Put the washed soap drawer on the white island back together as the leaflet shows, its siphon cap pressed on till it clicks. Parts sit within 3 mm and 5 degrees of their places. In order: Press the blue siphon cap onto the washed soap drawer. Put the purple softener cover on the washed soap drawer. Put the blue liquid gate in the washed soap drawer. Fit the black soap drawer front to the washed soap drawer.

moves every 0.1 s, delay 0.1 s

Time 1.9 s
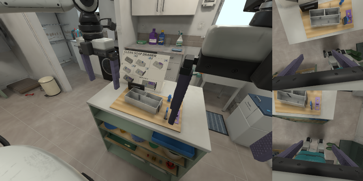C537 R536548276500600500588500453128e597492235 L465559340500600500588500453128e402496299

hold
B502500496
B506500484
B511500469
L502500501 B516499455
L502500501 B520499444
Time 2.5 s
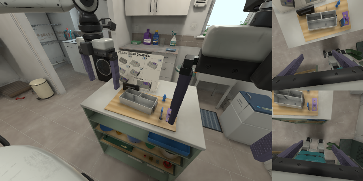C537 R536548276500600500588500453128e597492236 L465559340500600500588500453128e401496296

R502500500 B523499435
L501500500 B525498430
L501500500 B526498429
B525498431
B523499436
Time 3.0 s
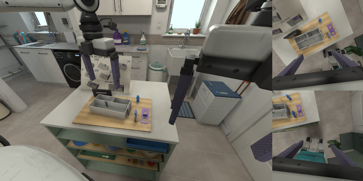C537 R536548276500600500588500453128e596492236 L466559340500600500588500453128e400495295

R499500499 B519499446
B515499458
L499500499 B510500472
B505500487
R498500500 L497500499
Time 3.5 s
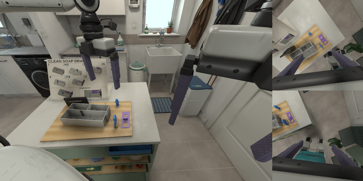C537 R536548276500600500588500453128e597492235 L465559340499600500588500453128e402495298

hold
hold
hold
L500504504500499500460
L500508508500498500460
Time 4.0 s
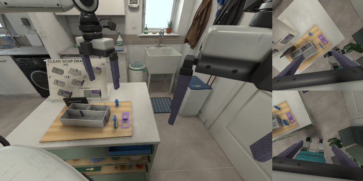C537 R536548276500600500588500453128e597492235 L465559340500600500588500453128e402496299

L500515515500497500460
L501522522500496500500
L501529530500494500500
L501534535501493500500
L501536537501493500500
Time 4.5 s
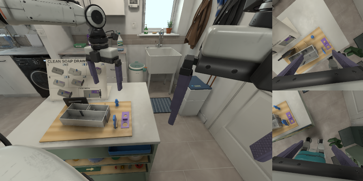C537 R536548276500600500588500453128e597492235 L465571351499600499592500460128e406498304

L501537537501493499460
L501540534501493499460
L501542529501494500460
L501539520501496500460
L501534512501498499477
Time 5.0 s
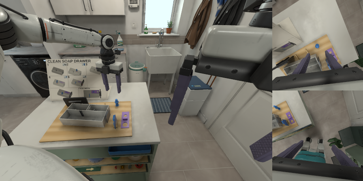C537 R536548276500600500588500453128e597492235 L466592369499600499596500472056e416505315

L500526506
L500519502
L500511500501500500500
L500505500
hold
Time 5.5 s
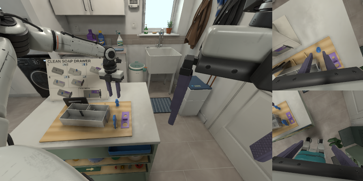C537 R536548276500600500588500453128e597492235 L466603371500600500596500473044e418510318

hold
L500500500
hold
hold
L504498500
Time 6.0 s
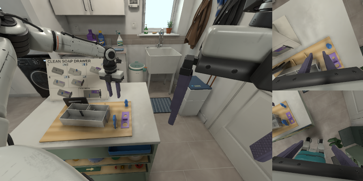C537 R536548276500600500588500453128e597492235 L466603371500600500596500473044e418510319

L509495500
L516491500
L521489499
L521494499
L518501500
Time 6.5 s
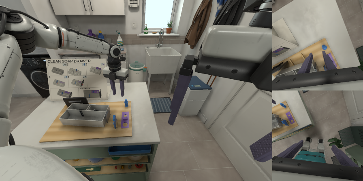C537 R536548276500600500588500453128e597492235 L473600371500600500596500473044e423508319

L511509500
L504516500
L501519500
L500519500
L500519500
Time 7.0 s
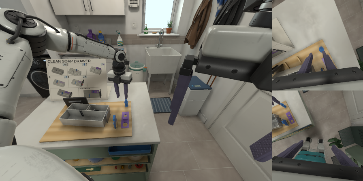C537 R536548276500600500588500453128e597492235 L477606371500600500596500473044e428510322

L500518500
L500514500
L498516500500499500460
L498516500499499501460
L498516500499500502460
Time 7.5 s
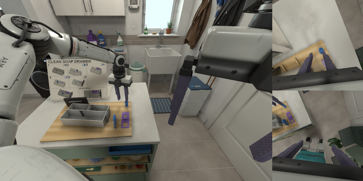C537 R536548277500600501588500453128e597493236 L478610372502600501596498473044e428513324

L496516501500500503464
hold
hold
hold
hold
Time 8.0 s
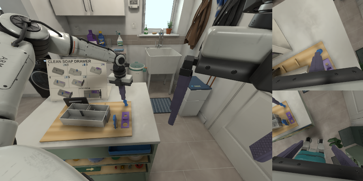C537 R536548277500600501588500453128e597493236 L479610373502600503596498473000e428512323

hold
hold
L500502502500500500500
hold
hold
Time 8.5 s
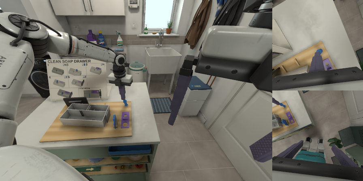C537 R536548276500600500588500453128e597492235 L479609372503600503596498473000e427512322

hold
hold
hold
hold
L500500500500500500500
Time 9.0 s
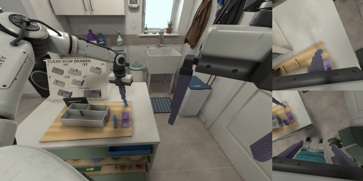C537 R535548276500600500588500453128e597492235 L479609373502600503596499473000e428512323

hold
hold
hold
L499503499499500500540
L496511496498500502540
L493517494497500503540
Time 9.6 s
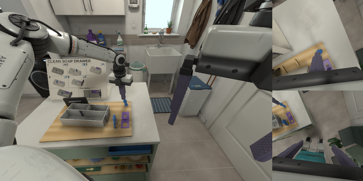C537 R536548276500600500588500453128e597492235 L479609372503600503596498473000e428512323

L493518494497500502540
L494518495497500502538
L494516500
hold
hold
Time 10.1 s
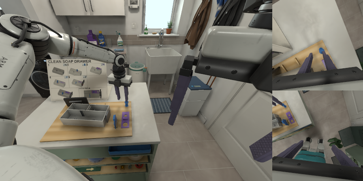C537 R536548276500600501588500453128e598493236 L478610372502600501596498473044e428513324

hold
hold
L497512499
L497507499499499503500
L497500499499499504500
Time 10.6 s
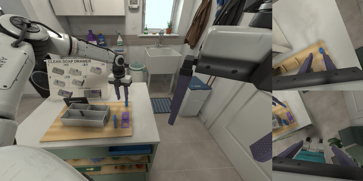C537 R536548276500600501588500453128e597493236 L477610371502600500596498473044e427513323

L498492499
L499488499
L500489499500500501500
hold
L500499501
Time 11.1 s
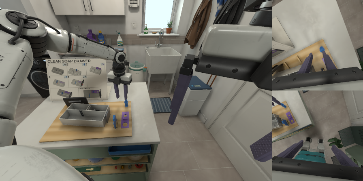C537 R536548276500600500588500453128e597492235 L476606370499600499596501474044e428511322

hold
hold
L500500500
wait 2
L504499500
L510499499
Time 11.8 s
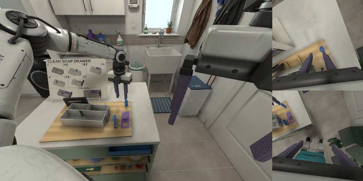C537 R536548276500600500588500453128e597492235 L477606370498600499596502474044e428510322

L514504499501500499500
L515509500
L510514500
L504517500500500499500
L501515500
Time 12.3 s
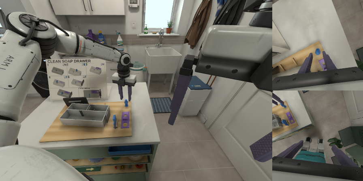C537 R536548276500600500588500453128e597492235 L483610370499600500596501474044e433512323

L500511500
L500505500
hold
hold
L500500500500500500460
L500500500500500500460
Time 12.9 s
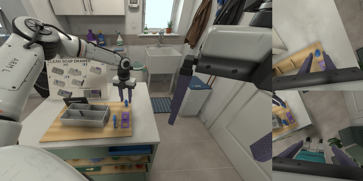C537 R536548276500600500588500453128e597492235 L483614370500600500596500474044e433514324

L500500500500500500460
hold
L500500500500500500466
hold
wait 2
L500495500
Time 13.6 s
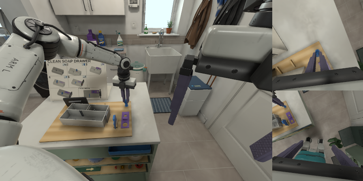C537 R536548276500600500588500453128e597492235 L483614370500600500596500474014e433514324

L500489500
L498479499
L494471498500499500500
L482468493500497500500
L468471488499496500500
